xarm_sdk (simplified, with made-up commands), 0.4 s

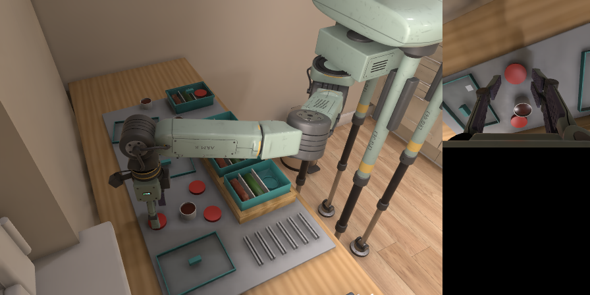R 839 128 53, 0 0 -100, -34 -94 0, 56. Base. Camera 897 640 715, -31 -67 -67, -90 43 0
arm.set_servo_cartesian([839.5, 127.7, 53.3, 180.0, 0.0, -19.8])
arm.set_gripper_position(398)
base.move(0.0, 0.0, 0.0)

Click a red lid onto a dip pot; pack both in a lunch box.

arm.set_servo_cartesian([842.0, 128.2, 52.2, 180.0, -0.1, -19.4])
